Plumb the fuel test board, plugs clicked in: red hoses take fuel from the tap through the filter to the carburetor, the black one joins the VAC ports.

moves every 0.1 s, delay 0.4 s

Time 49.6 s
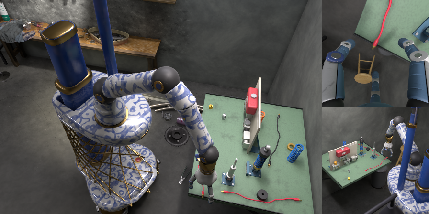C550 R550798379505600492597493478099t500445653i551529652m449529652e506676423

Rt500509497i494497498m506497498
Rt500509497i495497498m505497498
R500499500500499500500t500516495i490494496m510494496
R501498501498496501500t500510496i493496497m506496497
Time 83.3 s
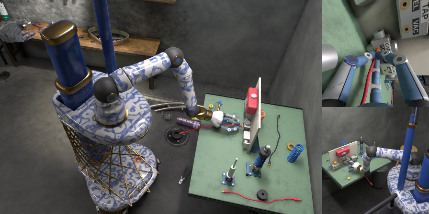C550 R601808470594526480501438422002t500492647i507504645m491506648e516716499

Rt500491499i508505502m494502499
Rt500491499i509506502m493503499
Rt500492500i509506502m493503500
Rt500497501i504502501m497502501
Rt500500501i500500501
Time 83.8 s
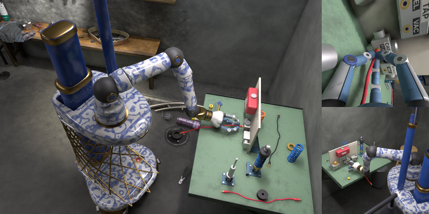C550 R601808469594526480501438422004t500490647i508504645m491506647e516716499

R499498500t500497500i502501500m497502500
R496491500498500501500t500491500i507504500m492504500
R493483499495499504500t500488500i510506500m489506500
R491479496489497510500t500491500i509505500e489469508
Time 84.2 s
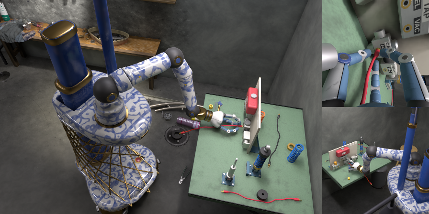C550 R601808469594526480501438422021t500482647i516509647m484509647e516716499

R490478493482495515500m495503500
R490483492478492519500
R492488490477490521500
R494493489478489521500
